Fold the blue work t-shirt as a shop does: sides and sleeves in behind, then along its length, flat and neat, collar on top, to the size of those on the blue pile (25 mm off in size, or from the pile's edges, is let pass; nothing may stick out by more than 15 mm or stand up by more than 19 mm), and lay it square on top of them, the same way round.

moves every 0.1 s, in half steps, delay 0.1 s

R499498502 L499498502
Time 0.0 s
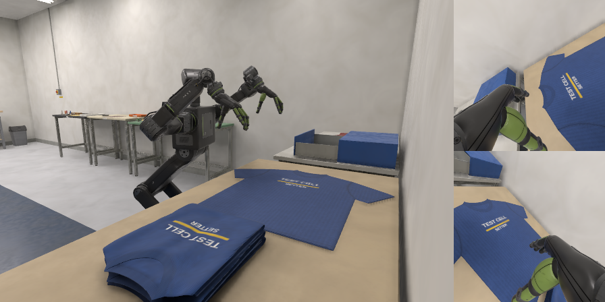C512 R511531518501600500595499469096t515488623i521606624m504606625r487607622l472604602e431532513 L559521595500600500405500530096t515512623i521394624m504394625r487393622l472396602e539490678

B500497498
B501489492
B502478485
R497500495 B503467477
B504458471
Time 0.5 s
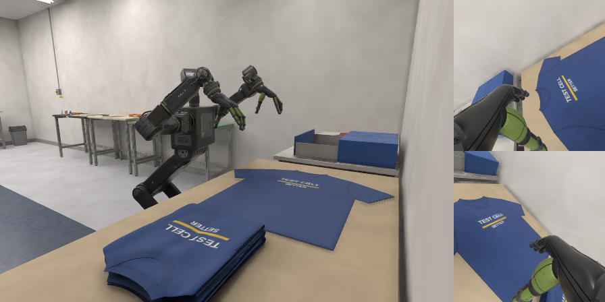C512 R504531508500600499594499465096t515488623i521606624m504606625r487607622l472604602e423532506 L555521583500600500406500535096t515512623i521394624m504394625r487393622l472396602e538490665

B504452467
B504449465
B504448465
B503449465
B503453467
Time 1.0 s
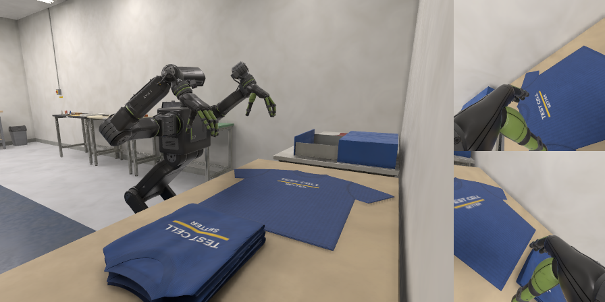C512 R477532474501600500588499453096t515488623i521606624m504606625r487607622l472604602e397532484 L538521541500600500412500547096t515512623i521394624m504394625r487393622l472396602e533490627

B503460472
B503468478
B502478485
B501489492
hold
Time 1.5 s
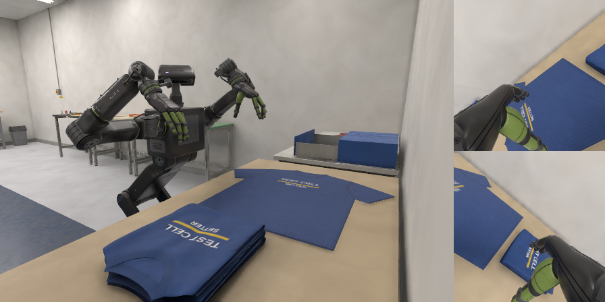C512 R460532458501600500585499447096t515488623i521606624m504606625r487607622l472604602e383532473 L526521520500600500415500553096t515512623i521394624m504394625r487393622l472396602e528490608

hold
hold
hold
hold
hold
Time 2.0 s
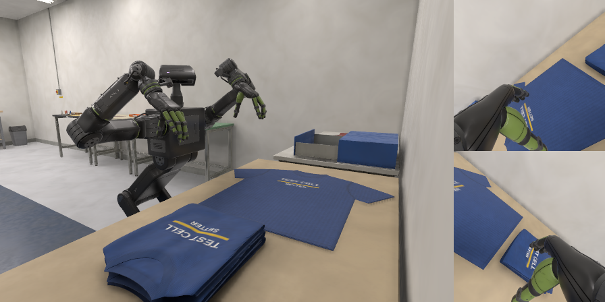C512 R460531458501600500585499447096t515488623i521606624m504606625r487607622l472604602e382532473 L526521520500600500415500553096t515512623i521394624m504394625r487393622l472396602e528490606

hold
hold
R505500505t500506501i500494501m500493500r500493500l500495503 L508502515t500494501i500506501m500507500r500507500l500505503
R512506505t500512501i500488501m500488500r500488500l500491505 L514506523t500489501i500512501m500512500r500512500l500509505
R520510507t500512501i500486501m500488500r500488500l500491504 L523512533t500487501i500514501m500512500r500512500l500509504
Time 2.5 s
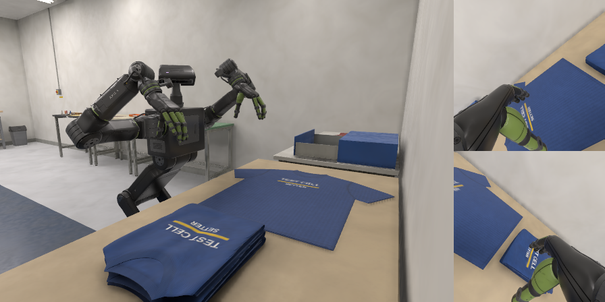C512 R462532459501600500585499447090t515494624i521599626m504600625r488600622l472600605e383533473 L528522523500600500415500553090t515506624i521401626m504400625r488400622l472400605e529491608

R527514508t500512500i500489500m500488500r500488500l501490504 L531516544t500487500i500511500m500512500r500512500l501510504
R533518508t500512500i500489500m500488500r500488500l501492503 L540522554t500488500i500511500m500512500r500512500l501508503
R537522509t500512500i500490500m500488500r500488500l500490502 L544526561t500489500i500510500m500512500r500512500l500510502
R537526509i500497500m500498500r500495500l500494501 L547530563t500492500i500504500m500502500r500506500l500506501
R535528510500500500500t500503500i500497500m500496500r500497500 L544530561t500497500i500503500m500504500r500504500
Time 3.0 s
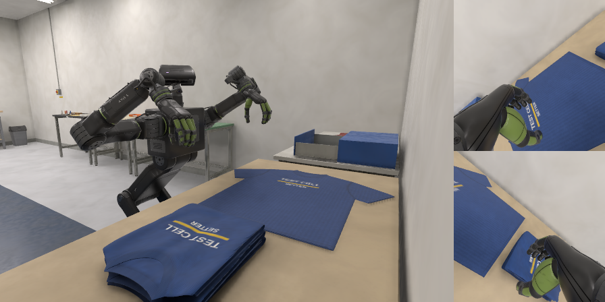C512 R470537460501600500585499447057t515511624i521582626m504583625r488583622l473585610e387534471 L538528535500600500415500553057t515489624i521418626m504417625r488417622l473415610e537494620

R533528510t500508499i500495499l500498500 L542532562t500492499i500505499l500502500
R533528508t501519497i500488499m500493499 L542534562t501481497i500511499m500507499r500501500
R531532509t500504500i500497500m500498500 L542536560t500496500i500503500m500502500
R529532507500500500500t500493501i500504500m500501500 L541538558t500507501i500496501m500499500
R529532507 L539540556
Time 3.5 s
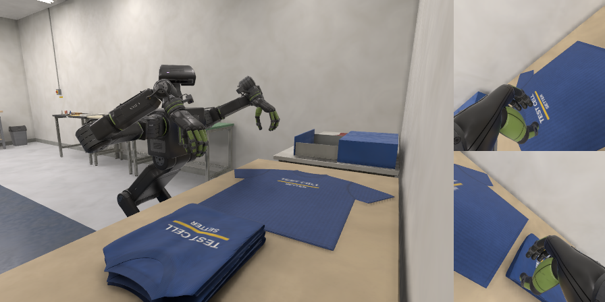C512 R479547461500600500585500447039t515523624i521575625m504579625r488581622l473582610e392536470 L550538551500600500415500553039t516477624i521425625m504421625r488419622l472418610e544502637

R526532506m500501500 L536540555i500497500
R524534506 L536540555
R524536506 L534544553
R522538505 L533544551
R522538505 L533546551
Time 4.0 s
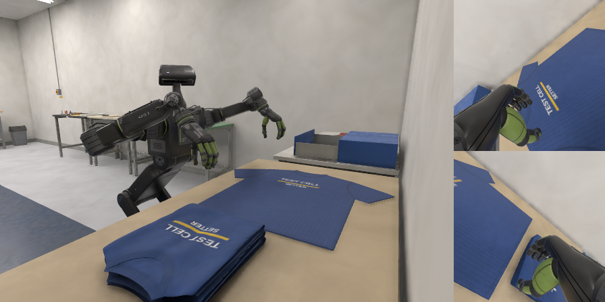C512 R487558462500600500585500447052t515514625i521581625m504580625r488581622l472582610e396539469 L561551567500600500415500553051t515486625i521420625m504419625r488419622l472418610e546514656

R520540505 L533550550e493526553
R519542503 L533552550e491528548
R517544504 L531554548e491536548
R517546504 L528556547e489532546
R517546504 L528558547
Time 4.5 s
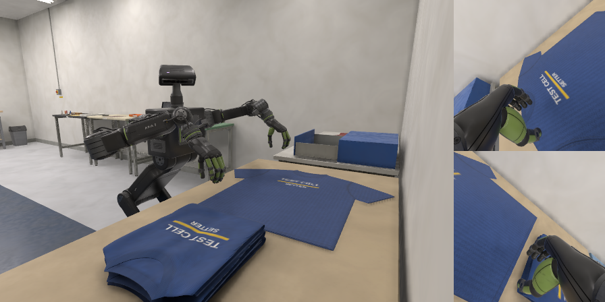C512 R493570463500600500585500447052t515514625i521581625m504580625r488581622l472582610e398543469 L571566579500600500415500553051t515486625i521420625m504419625r488419622l472418610e544523670

R517548502 L528560545
R515550502 L528564545
R513550503 L527562543
R511546501500500500500 L522556538
R506540500 L518548531498500500500
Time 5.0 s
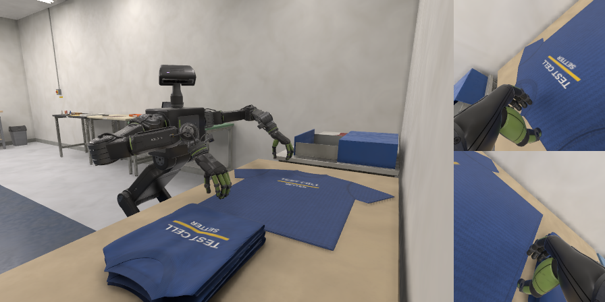C512 R498584463500600500585500447052t515514625i521581625m504580625r488581622l472582610e401548469 L578583591500600500415500553051t515486625i521420625m504419625r488419622l472418610e540531679

R504528501 L512536522
R502518501 L508524516
R500508500 L504512509
R500502500
hold
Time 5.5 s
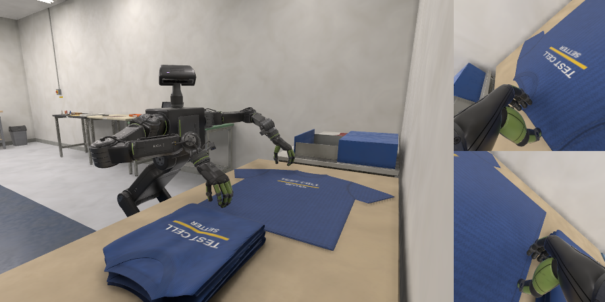C512 R499589463500600500585500447052t515514625i521581625m504580625r488581622l472582610e401549469 L581590594500600499415500553051t515486625i521420625m504419625r488419622l472418610e539533681

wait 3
R497496503 L498496500
R497494503
Re498492499 L496496501
hold
hold
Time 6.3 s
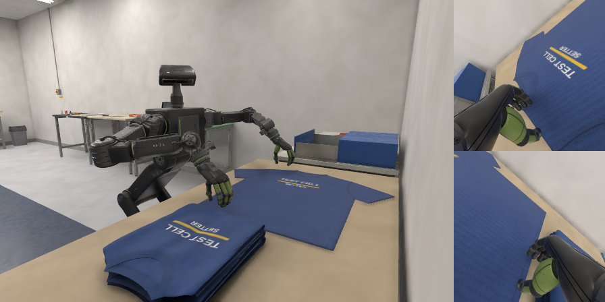C512 R498589463500600500585500447052t515514625i521581625m504580625r488581622l472582610e401548469 L580589594500600499415500553051t515486625i521420625m504419625r488419622l472418610e539533682

hold
R498502500 L500500500
R500506500 L500504500
R500508500 L498508500
R500512500 L498512499
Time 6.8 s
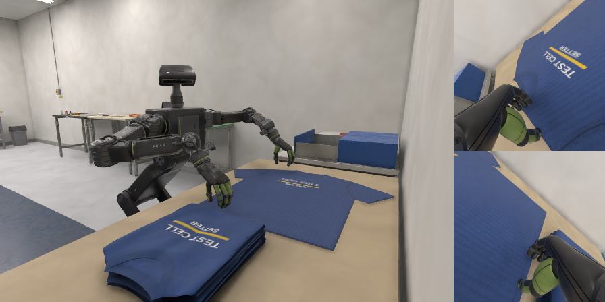C512 R499590463500600500585500447052t515514625i521581625m504580625r488581622l472582610e401549469 L581590594500600500415500553051t515486625i521420625m504419625r488419622l472418610e539533681

R500516498 L498514499
R500516498 L500516498502500500500
R500516500 L500516498
R500514500 L500514498
R500508500 L498508500
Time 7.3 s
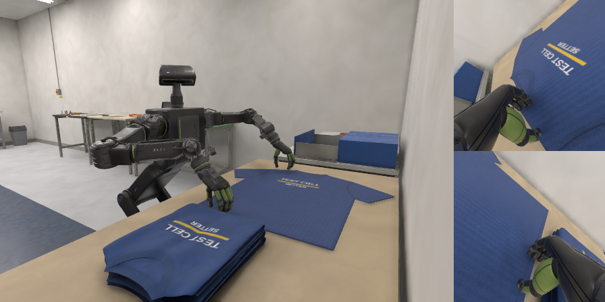C512 R499595462500600500585500447052t515514625i521581625m504580625r488581622l472582610e401550469 L581595593500600501415500553051t515486625i521420625m504419625r488419622l472418610e540535680

R500504500 L498504500
hold
hold
hold
R499500502 L499502502
R498502500
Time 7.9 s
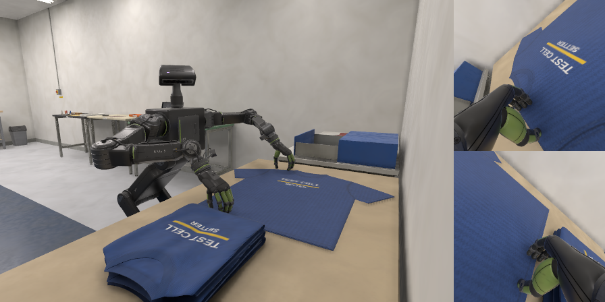C512 R499596462500600500585500447052t515514625i521581625m504580625r488581622l472582610e401551469 L581596593500600500415500553051t515486625i521420625m504419625r488419622l472418610e540535680

R498502500 L498502500
hold
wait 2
R500500502 L499500502
R500502502 L499502502
hold
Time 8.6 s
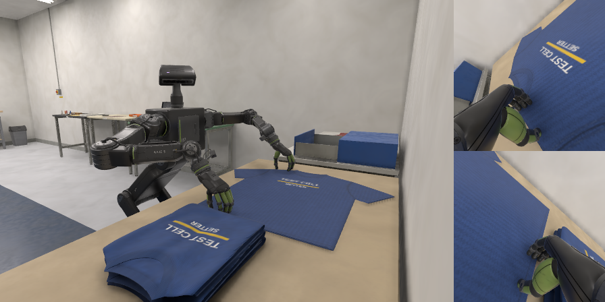C512 R499597462500600500585500447052t515514625i521581625m504580625r488581622l472582610e401551469 L581597593500600500415500553051t515486625i521420625m504419625r488419622l472418610e540535680

R498500500
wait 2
R498498500
hold
R498500500
L498500500
R498502500 L498502500
hold
Ri500500501m500501501
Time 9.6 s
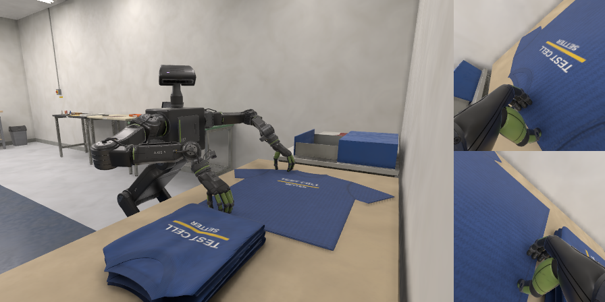C512 R499597462500600500585500447052t515514625i521580625m504580625r488581622l472582610e401551469 L581598593500600500415500553051t515486625i521420625m504419625r488419622l472418610e540536680

hold
Li500499500
hold
Rt499500500 L500500500
L500502500
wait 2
Ri500500499
Rt500505500i500494500m500495500r500495500l500497500 Lt500495500i500505500m500505500r500505500l500503500
Ri500495500
Rt500505500i500495500m500495500r500495500 Lt500495500i500505500r500505500
Rt500505500i500494500m500495500r500495500l500497500 L499502502t500495500i500505500m500504500r500505500l500503500
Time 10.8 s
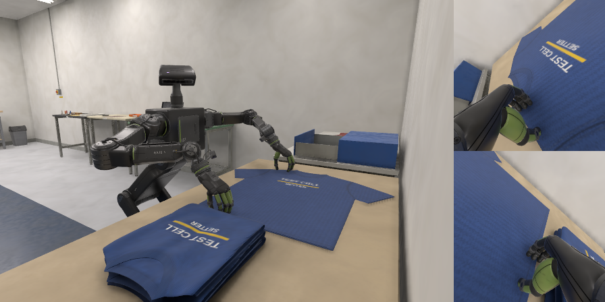C512 R499597462500600500585499447044t515517625i521576626m504576625r488577622l472580610e401551469 L581598593500600500415500553044t515483625i521424625m504423625r488423622l472420610e540536679

Ri500494500m500495500r500495500 Li500505500m500504500r500505500
Rt500504500i500494500m500495500r500495500l500497500 Lt500496500i500505500m500504500r500505500l500503500
Rt500505500i500494500m500495500r500495500l500497500 Lt500495500i500505500m500504500r500505500l500503500
Rt500505500i500494500m500495500r500495500 Li500505500m500504501r500505500
Rt500505500i500493500m500495500r500495500l500497500 Lt499495500i500505500m500504501r500505500l500503500
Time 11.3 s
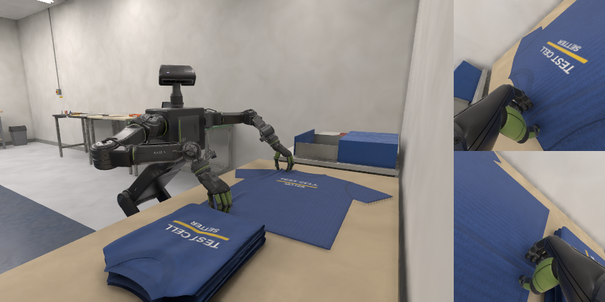C512 R499597462500600500585500447033t515522625i521570626m504570625r488570622l472576610e401551469 L581598593500600500415500553035t516478625i521429626m504428625r488430622l472424610e540536679

Rt500506500i500493500m500495500r500495500l500496500 Lt499495500i500506500m500505500r500505500l500504500
Rt500506499i500493499m500495500r500495500 Lt499494500i500506500m500506500r500505500
Rt500506499i500493499m500495500r500495500l500496500 Lt500494500i500506500m500506500r500505500l500504500
Rt500505500i500493500m500495500r500495500l500495500 Lt500494500i500506500m500505500r500505500l500505500
Ri500495500m500495500r500495500l500495500 Lt500494500i500506500m500506500r500505500l500506500
